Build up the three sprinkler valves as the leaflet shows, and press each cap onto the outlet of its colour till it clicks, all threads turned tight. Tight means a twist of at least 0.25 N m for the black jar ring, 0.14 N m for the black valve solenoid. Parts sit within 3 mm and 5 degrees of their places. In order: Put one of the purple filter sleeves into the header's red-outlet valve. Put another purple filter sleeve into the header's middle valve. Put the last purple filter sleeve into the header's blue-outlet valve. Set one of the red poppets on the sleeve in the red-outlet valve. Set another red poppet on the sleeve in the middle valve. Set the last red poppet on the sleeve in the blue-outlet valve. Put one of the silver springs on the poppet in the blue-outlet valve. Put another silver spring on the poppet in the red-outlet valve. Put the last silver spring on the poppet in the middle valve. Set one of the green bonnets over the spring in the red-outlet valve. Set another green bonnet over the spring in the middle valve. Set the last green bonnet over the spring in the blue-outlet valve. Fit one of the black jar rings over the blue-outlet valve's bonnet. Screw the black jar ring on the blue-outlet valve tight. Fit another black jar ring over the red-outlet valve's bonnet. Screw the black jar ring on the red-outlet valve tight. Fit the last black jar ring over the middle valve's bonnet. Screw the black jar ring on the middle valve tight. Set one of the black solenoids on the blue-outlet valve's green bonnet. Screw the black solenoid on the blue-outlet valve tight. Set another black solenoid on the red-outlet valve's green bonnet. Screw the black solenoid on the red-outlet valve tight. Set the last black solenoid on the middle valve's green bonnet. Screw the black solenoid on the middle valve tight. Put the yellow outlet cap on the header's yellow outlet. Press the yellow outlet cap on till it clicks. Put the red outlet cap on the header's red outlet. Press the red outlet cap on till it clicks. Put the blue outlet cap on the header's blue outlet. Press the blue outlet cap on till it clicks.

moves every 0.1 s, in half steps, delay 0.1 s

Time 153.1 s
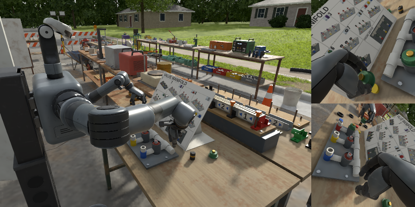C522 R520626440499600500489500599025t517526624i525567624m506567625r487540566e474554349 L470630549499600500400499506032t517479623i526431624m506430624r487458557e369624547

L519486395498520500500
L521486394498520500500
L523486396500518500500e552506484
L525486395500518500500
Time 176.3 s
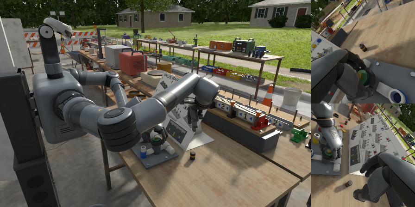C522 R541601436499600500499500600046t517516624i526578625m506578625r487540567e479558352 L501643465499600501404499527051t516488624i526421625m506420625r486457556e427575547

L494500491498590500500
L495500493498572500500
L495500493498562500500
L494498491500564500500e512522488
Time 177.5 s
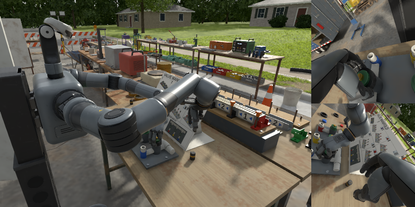C522 R542601436499600500499500600046t517516624i526578625m506578625r487540567e479558352 L500643465500600500547500588051t518489624i526422625m506422625r486457556e439580526

Lt503470495i499511498m500511497
hold
hold
Lt501485499i500506500m500506499
Lt500500499i500500501m500501500
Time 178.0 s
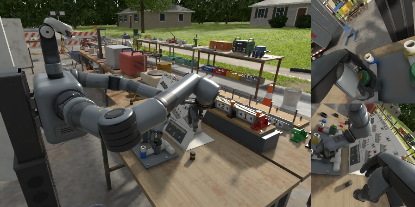C522 R542601436499600500499500600046t517516624i526578625m506578625r487540567e479558352 L500643465500600500552500586051t518490624i526423625m506422625r486457556e439580525

L493496495t500501500i500499500m500499500
L493496497500498500500t500501500i500498500m500498500
L496498499i500497499m500497500
L498500498500494502500t501500500i500496500m500496500
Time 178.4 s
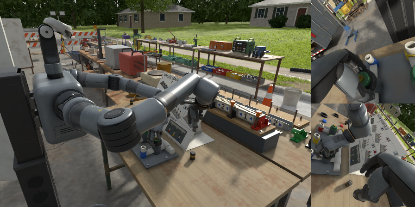C522 R541601436499600500499500600046t517516624i526578625m506578625r487540567e479558352 L500642465500600500551500586058t517495623i526421625m506421625r486457556e439580525

L500500498500478502500t501504500i501491500m500490500r500501504e492496520
L500498498500456502500t500504500i501491500r500501505
L500498500500428500500r500501505e468490567
L500500502502406500500t500499500r500501505
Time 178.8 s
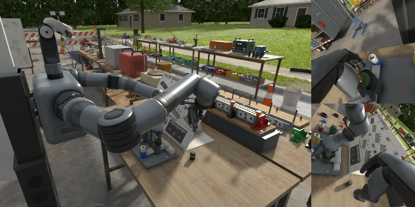C522 R541601435499600500499500600046t517516624i526578625m506578625r487540567e479558352 L500642464499600501520500598071t517499623i527412625m506411625r487458561e435578534

L500500502502408500500t500497500r500501505e465460564
L502500498500418500500r500501504e481422538
L504502497500426498500e494390511
L502500500500434498500
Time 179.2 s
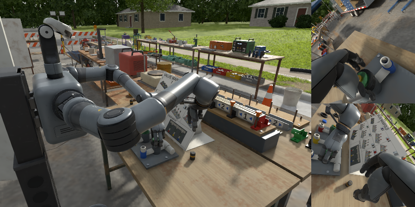C522 R541601436499600500499500600046t517516624i526578625m506578625r487540567e479558352 L500643464499600501457499590069t517496623i527411625m506411625r487460566e431562543

L500500502500442500500r500500501
L498500502498446500500
L498500502498442500500
L500500502500426500500
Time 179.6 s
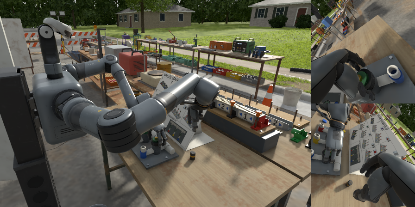C522 R541601436499600500499500600046t517516624i526578625m506578625r487540567e479558352 L500643465498600500423498564069t517496623i527411625m506411625r487460567e429558544

L504498499500412498500
L504498497500402498500
L504498499502396498500e529540460
L502498500502392500500
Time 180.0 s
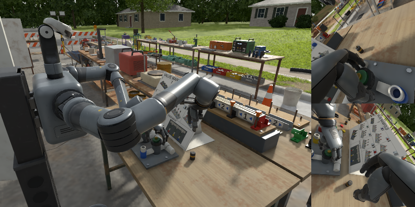C522 R541601436499600500499500600046t517516624i526578625m506578625r487540567e479558352 L500642465499600499400499497069t517496623i527411625m506411625r487460567e432570541

L502500500502394500500e541528429
L500500498502414500500
L500500498502438500500
L498500500502464502500
